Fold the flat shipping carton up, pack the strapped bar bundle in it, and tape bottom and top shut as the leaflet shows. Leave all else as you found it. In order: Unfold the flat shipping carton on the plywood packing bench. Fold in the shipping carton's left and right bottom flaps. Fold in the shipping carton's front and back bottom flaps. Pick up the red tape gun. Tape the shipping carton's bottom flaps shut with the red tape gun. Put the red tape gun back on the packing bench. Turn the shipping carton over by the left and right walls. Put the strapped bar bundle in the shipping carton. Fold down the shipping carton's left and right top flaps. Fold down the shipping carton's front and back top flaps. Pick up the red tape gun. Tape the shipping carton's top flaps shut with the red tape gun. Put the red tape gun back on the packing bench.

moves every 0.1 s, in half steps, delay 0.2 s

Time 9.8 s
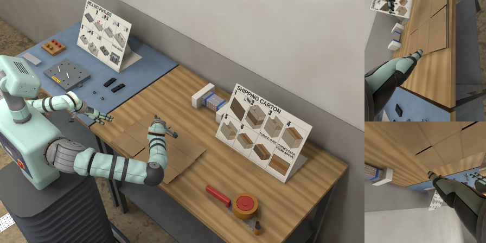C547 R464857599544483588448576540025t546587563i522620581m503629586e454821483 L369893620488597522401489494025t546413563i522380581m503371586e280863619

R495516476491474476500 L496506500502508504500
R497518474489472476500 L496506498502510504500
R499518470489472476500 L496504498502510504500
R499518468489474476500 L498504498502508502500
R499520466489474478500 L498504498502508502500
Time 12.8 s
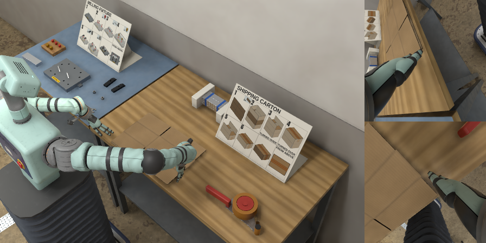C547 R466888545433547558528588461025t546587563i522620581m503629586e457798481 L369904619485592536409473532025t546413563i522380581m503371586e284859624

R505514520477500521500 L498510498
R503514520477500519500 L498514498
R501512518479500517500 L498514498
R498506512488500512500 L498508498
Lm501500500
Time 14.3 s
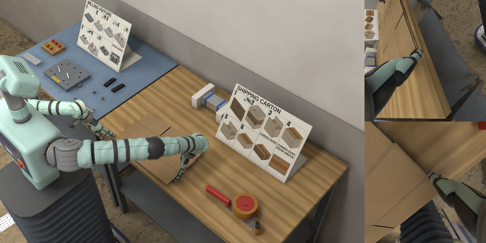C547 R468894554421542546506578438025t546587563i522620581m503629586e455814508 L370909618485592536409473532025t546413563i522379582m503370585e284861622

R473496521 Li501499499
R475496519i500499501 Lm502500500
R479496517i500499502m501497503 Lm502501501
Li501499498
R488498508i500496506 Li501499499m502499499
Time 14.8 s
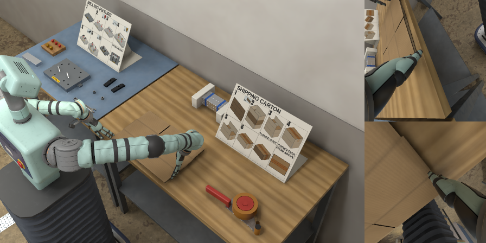C547 R462895559422543545507578438029t546587563i522624576m503633581e454812509 L370909618485592536409473531023t546413563i522381583m503372586e283861622

R490498506i500494508m500496506 Li502498498
Ri500493510m500494507 Li502497496m503498499
R490494506506502506500i500492510m500494508 Li502498497
R488490508512502512500i500491511m500491511 Li502497495
R488486510515502517500i500489513m500490512 Li502496494
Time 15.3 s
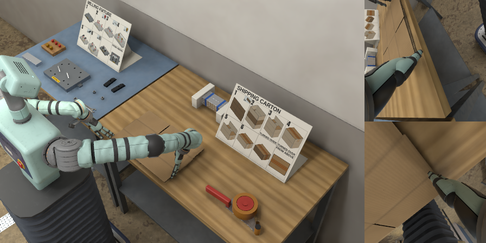C547 R462895560422544544508577437030t546587563i523626574m504634579e454812509 L370909618486592536409474531023t546413563i522382585m503373587e283861622

R488484510515502519500i499488514
R484480511515502517500i499489512m500489513 Li503494492m503497496
R482478513514502514500i499489513m500488514 Li503494491m504496495
R479476515512502514500i500488514m500487515 Li504493490m504495494
R477476517i500486515m500486516 Li504492489m505494493
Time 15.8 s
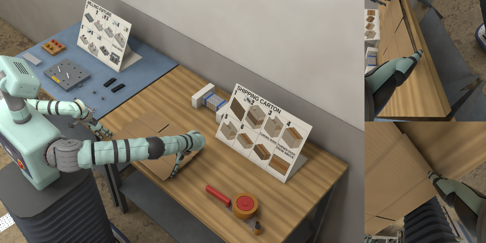C547 R462892560418534547501583444030t546587563i523626574m504634579e454813508 L369908618486592536408474531020t546413563i521384587m503375590e283861622

R477480515i500485517m500485516 Li505492488m505494492
R479488515i500484518m500484517 Li505492487m505494491
Ri500484518m500483518 Li505492486m505494491
Ri500483518m501481518 Li505492486m505493490
Ri500483518m501481519 Li505491486m506492489
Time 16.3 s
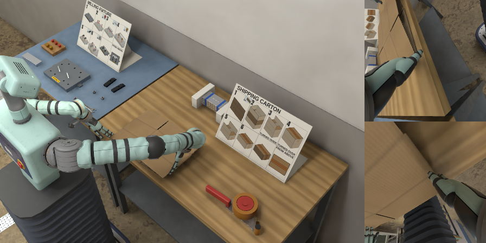C547 R462887560417532547501583445030t546587563i522626574m503633580e455811507 L369908619486592536408474531021t546413563i521384587m502375590e283861622

R477492515i501482518m501480519 L506502494i506489485m506492489
R477484515508506508500i501481518m501480519 L510500494i506489487m506492489
R477478517506506508500i501480519m502481517 L510500494i506487483m506491488
R477474517504504506500i501480518m502480517 L510500492i505486483m505489487
R473466515506504500500i501480518m502480517e507466484 L510498488496500506500i505486483m504491490
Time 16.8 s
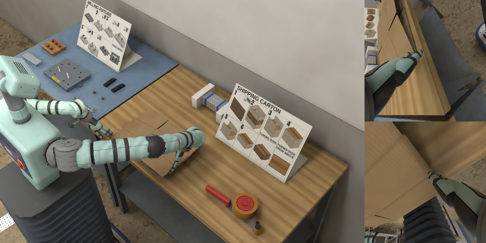C547 R462886560418533546502583444028t546587563i522624577m503631582e456809506 L369909619486592536408474530020t547413562i522385582m504375587e283860622

R465452515514506492500i501479517m502480516 L511494484492492512500i504486482m504489487
R455442517520506487500m502481516 L511490480487486516500i504486482m504492491
R447438518523504483500 L511488478483484517500m503491489
R441438524525504483500i501483513 L513486476481484517500i504488485
R435440528529504483500i500484511 L515484478479482517500i504489484m503494492
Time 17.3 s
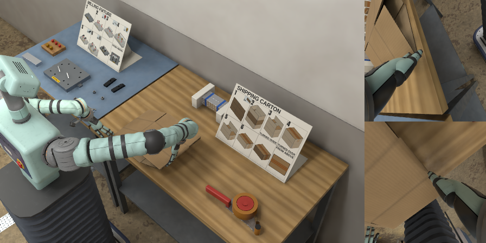C547 R458875561424544548513582445022t546587563i522617584m502625589e457795499 L369908619478593530408470525023t547413562i523382582m505371584e286861622

R435442528529502483500t501500500i500495504m500505496 L506484488483482515500i502496493m500502503
R431440528529500481500i500503498m499517487 L500486490486484510500
R427448536523500485500t500500501i500507496m499515487 L496492494488488502500i499500500m497505507
R428458548512500494500t498500501i499507495m499511490e495476528 L492500498492496492500i499500501m497504505
R432472558t499500501i499506496e496484556 L492506500497500484500i500501502m498503504
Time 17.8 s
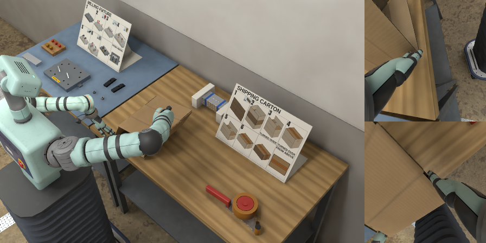C547 R443859569435549559532587463011t548587562i523604595m504618596e455780487 L370906614462592509409461515030t547413562i525373571m506367580e293861624

R434488562i499503497m500503497e496492568 L494508502497500482500i500501502
R434500562i499502498e494500574 L494508502497500484500i501501502
R434510562i499502498m500501498e489502580 L494508502499500484500i501502503
R438520556t499500500i500503497m500500499 L494508502499502482500i501502503
R442526548i500501499 L494508502499502484500i501502503
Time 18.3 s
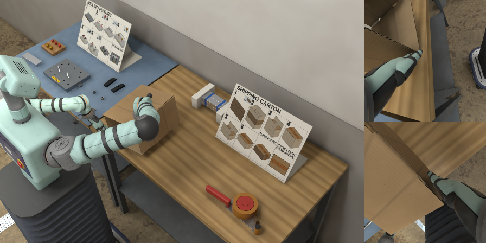C547 R425853584437548561535588467022t547587563i522615587m504629586e453776501 L369907614473596504405473514027t547413562i523375575m504371585e286862621

R451530540i500501499 L494506500498500488500i501501502
R459532535i500502498 L496502500498500492500
R481516515m500497504 L498498500i500501501
R512484486i500501499m500496506 L500496498500500498500
R539464459
